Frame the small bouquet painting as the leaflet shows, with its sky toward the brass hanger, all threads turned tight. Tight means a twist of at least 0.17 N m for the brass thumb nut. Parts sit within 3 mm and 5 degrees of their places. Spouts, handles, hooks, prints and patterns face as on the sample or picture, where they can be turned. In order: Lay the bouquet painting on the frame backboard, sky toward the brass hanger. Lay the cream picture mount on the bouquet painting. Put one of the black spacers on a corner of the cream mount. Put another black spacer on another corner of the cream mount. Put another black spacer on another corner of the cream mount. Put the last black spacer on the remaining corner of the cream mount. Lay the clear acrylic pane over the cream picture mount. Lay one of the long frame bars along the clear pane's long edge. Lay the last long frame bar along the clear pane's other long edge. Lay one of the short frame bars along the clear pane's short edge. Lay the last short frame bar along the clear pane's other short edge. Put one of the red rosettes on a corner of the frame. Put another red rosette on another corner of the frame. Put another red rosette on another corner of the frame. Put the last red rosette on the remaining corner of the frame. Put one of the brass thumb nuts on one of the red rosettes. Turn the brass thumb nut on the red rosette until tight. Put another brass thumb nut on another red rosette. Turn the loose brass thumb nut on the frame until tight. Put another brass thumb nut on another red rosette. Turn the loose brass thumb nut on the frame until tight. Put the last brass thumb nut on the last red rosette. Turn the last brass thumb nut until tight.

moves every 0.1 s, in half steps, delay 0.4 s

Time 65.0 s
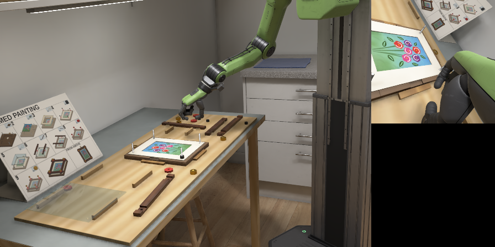C517 R497633699491599508403493478015t517526606i518568608m506544574r490540566e581563747

R529510599496494494500
R529514599495494493500
R528516598495492493500
R529518599495492491500
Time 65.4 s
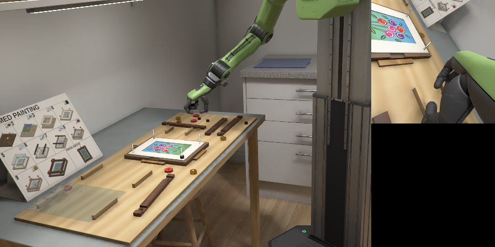C517 R503633721490599507403492477015t517526606i518568608m506544574r490540566e581548764

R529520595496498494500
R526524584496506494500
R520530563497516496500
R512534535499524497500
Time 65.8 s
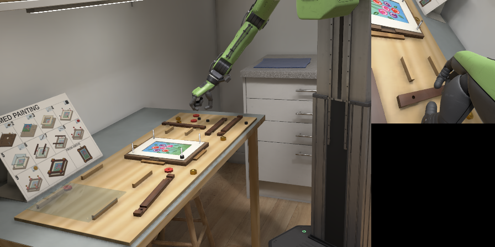C517 R509636742495600503404496472015t517526606i518568608m506544574r490540566e579535772

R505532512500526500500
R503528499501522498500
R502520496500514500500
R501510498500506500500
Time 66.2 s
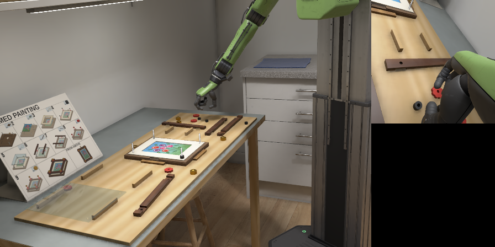C517 R514642758499600500402499479015t517526606i518568608m506544574r490540566e582537771

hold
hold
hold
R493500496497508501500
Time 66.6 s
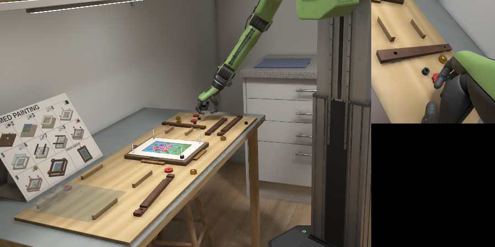C517 R515648758500600500400500493015t517526606i518568608m506544574r490540566e584542768

R482500496493518501500
R474500494487524503500
R470500492486528502500
R468502493485532504500
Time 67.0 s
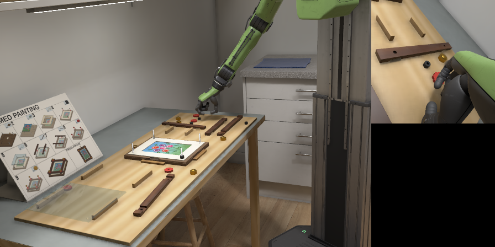C517 R514648758500600499400500495015t517526606i518568608m506544574r490540566e583543768

R468502493485532504500
R468500493485532504500
R468500493485532504500
R468500493485530504500
